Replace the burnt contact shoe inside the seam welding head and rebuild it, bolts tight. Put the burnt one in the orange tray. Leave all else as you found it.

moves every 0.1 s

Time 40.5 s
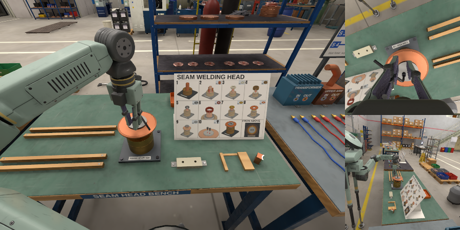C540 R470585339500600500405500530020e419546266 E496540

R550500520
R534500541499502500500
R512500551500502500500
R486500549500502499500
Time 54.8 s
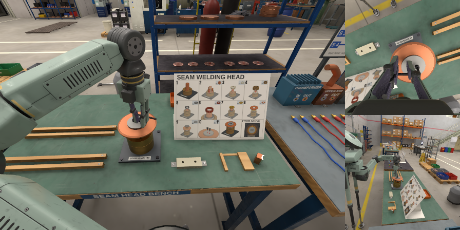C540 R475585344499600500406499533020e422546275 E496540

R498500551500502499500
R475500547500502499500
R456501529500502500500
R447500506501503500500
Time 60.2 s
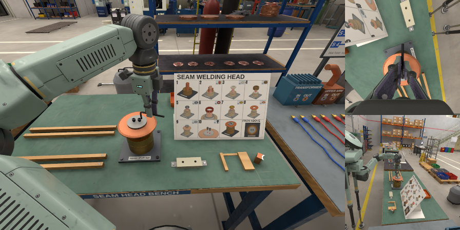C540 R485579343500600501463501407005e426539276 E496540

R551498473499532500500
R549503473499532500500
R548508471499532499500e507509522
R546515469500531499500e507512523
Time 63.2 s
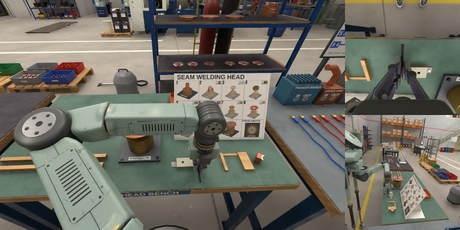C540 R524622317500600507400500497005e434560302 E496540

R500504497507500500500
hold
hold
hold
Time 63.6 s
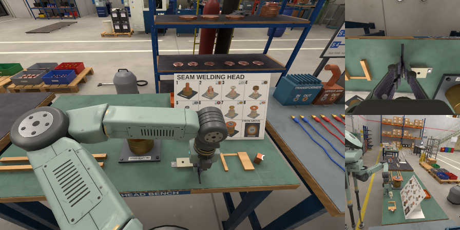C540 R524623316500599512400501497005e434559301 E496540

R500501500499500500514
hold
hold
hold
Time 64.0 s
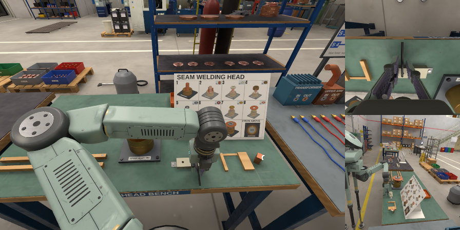C540 R524623316500599511400501497020e434559301 E496540

hold
hold
R500495500
R500487499
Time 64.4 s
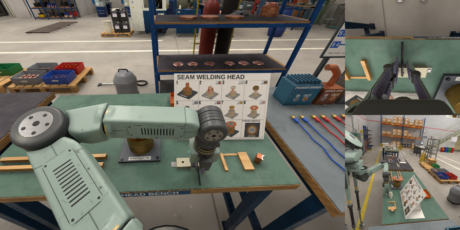C540 R524621316500599511400501497020e434559301 E496540

R497475500500506501500
R492462503499517502500
R487456506498529502540e492500490
R484456509497539502540e491507492
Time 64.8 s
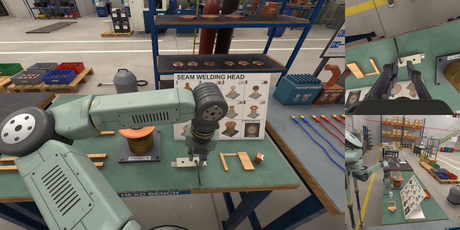C540 R520605318501600509404499527023e432557297 E496540

R480462513497542502540e491498487
R476465516498541503540e491488483
R472471518498538503540e490486480
R467478520498534502540e490488478
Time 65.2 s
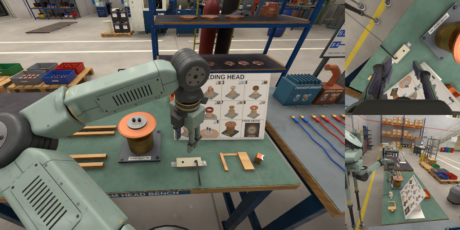C540 R510591325502600505435498576056e428554291 E496540

R462487523498528502540e489489476
R456493526499523502500e489495478
R452497527499521502500e489498479
R451500528499520501500e491501483
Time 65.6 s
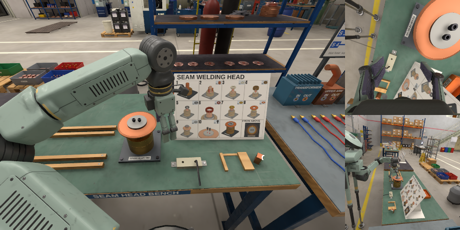C540 R491588336502600501465499594091e423552281 E496540

R450500530499520502500e494496485
R451500529500520502500e497495489
R454500527500518502500e497500494
R462501522500514501500e498503498
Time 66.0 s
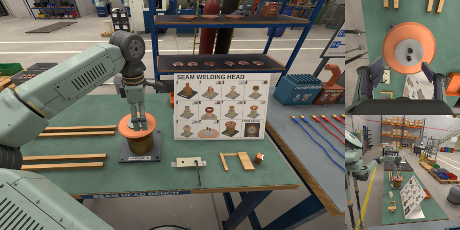C540 R471588348501600500491500600092e421551277 E496540

R476501514500509501500e500498499
R489500507e501496498
R499500502501501501500
R501500500
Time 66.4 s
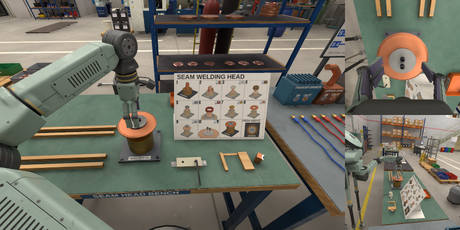C540 R467588351500600500497500600092e421551276 E496540

hold
R500500500
hold
hold
R500511500
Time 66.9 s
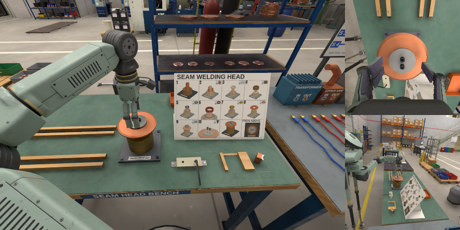C540 R467589351500600500497500600092e421551276 E496540

R501520500500500500460
R500515500500500500460
R500506500500500500460
R500500499500500500460
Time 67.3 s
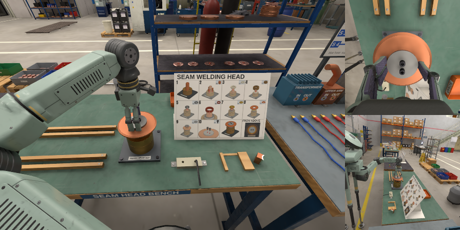C540 R467594351500600500497500600075e420553276 E496540

R500500500500500500460
R500500500500500500490
R500499500500500500490
R500497500500500500490
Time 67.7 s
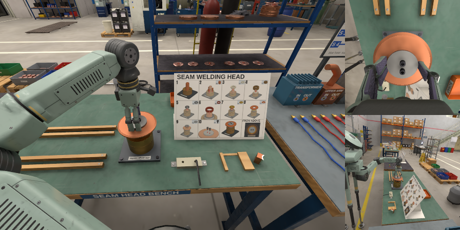C540 R467594351500600500497500600075e420553276 E496540

R500495500
R500494500
R500494500
R500496500
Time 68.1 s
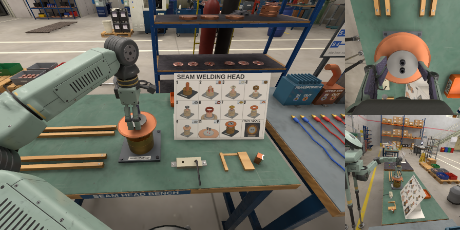C540 R467592351500600500497500600075e420552276 E496540

R500497500
hold
hold
R496490501
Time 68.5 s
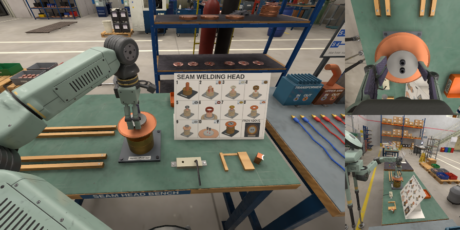C540 R466591351500600500497500600075e420552276 E496540

R489483504
R473486511
R457495518
R447500521
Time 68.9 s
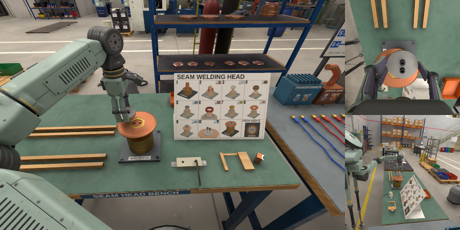C540 R453587356501600500497500600075e421551276 E496540

R444501521
R445505519e501498502
R446510517e502495501
R446516514e501500503
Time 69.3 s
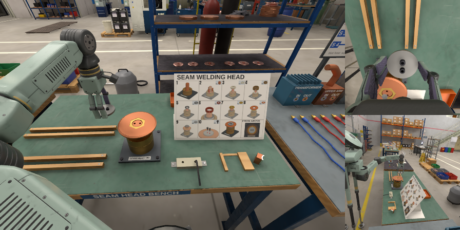C540 R430590365501600499497501600075e421552278 E496540

R447522512
R450526510
R449529509
R449529508
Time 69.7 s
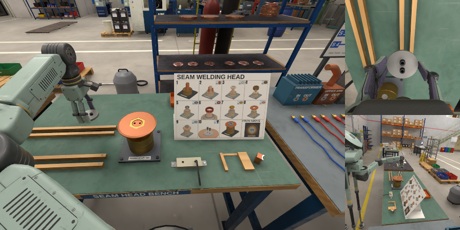C540 R408602369501600500497501600075e421557281 E496540

R450530508
R457531507
R463532506
R477534504
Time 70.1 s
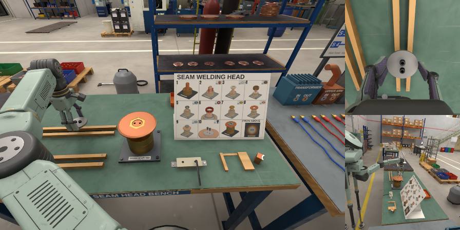C540 R391615371501600500497500600075e423565288 E496540

R491532502
R498526500
R500517500500500501517
R501508500
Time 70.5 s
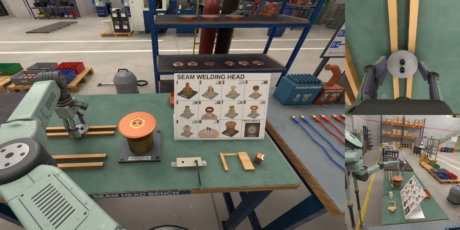C540 R390625372500600500497500600078e422570288 E496540

hold
hold
hold
hold
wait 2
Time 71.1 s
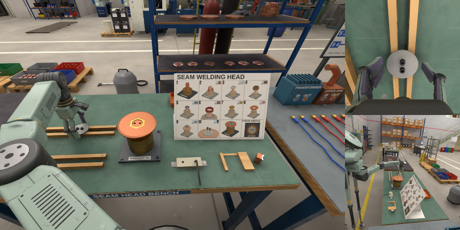C540 R390625372499600500497500600092e422571287 E496540

R501485498502501499500
R503472495504502498500
R508469484511504496500
R514475474517507493500
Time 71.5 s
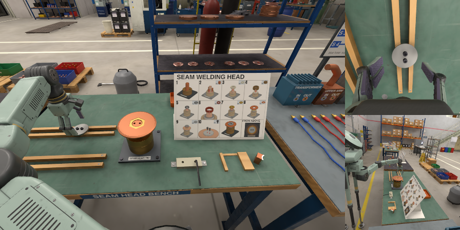C540 R392615367504599511501489599092e418567279 E496540

R518477465522509491460
R523476458528512489460
R527475453531513487460
R529475452532514486460
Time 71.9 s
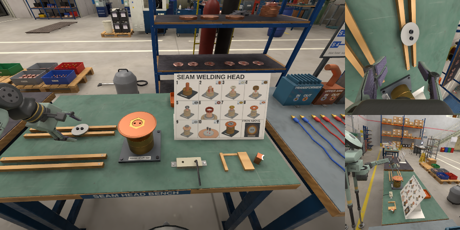C540 R402605349523585547512450586073e409577241 E496540

R532478456533514486460
R538483461533514486460
R545489468534515487500
R552496475534515487500
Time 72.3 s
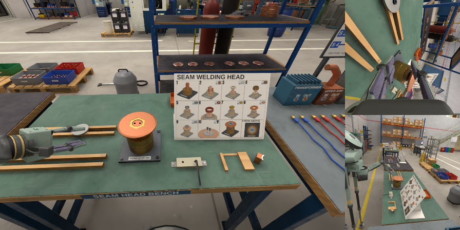C540 R419599334548548573514413548037e417607216 E496540

R556501481534515486500
R559503484534515486500
R556502494528513489500
R549501509519509493500
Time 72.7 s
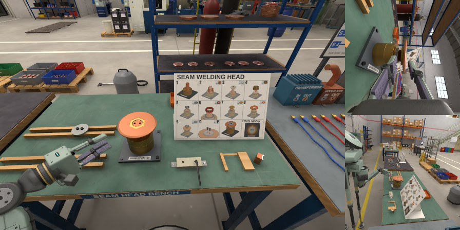C540 R443599329566506574503400505029e439642216 E496540

R539501521509505496500
R531501526e504508515
R521500521501501499500e498501510
R511500511
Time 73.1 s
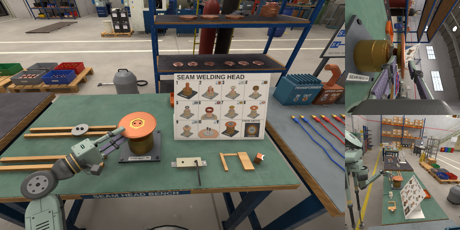C540 R455599338569500573500400500029e443648223 E496540

hold
hold
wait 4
R503501503
R506501507
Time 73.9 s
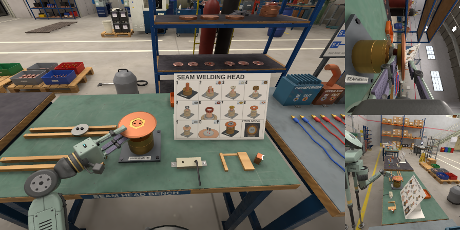C540 R455600339569500573500400500029e443648224 E496540

R510501511
R512500513
R508500508
R503500503
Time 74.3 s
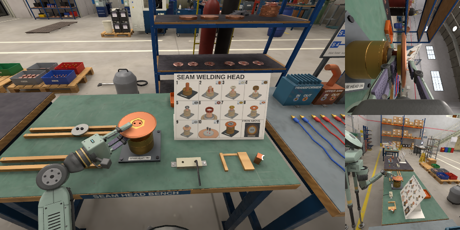C540 R459600343569500573500400500029e442648226 E496540

hold
R500500500500500500471
hold
hold
hold
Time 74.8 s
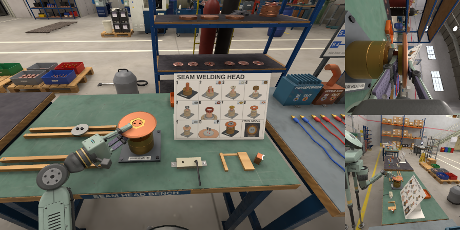C540 R459600343569500573500400500020e442648226 E496540

hold
hold
hold
hold
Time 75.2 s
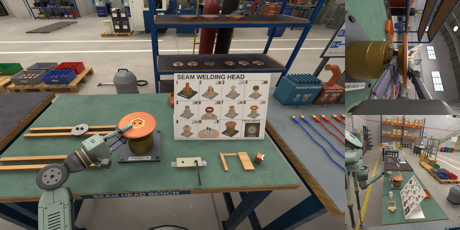C540 R459600343569501572501400501020e442648226 E496540

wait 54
R500495499502500498500
R499492499504500496500
R500484499505500495500
R500476499506499495500
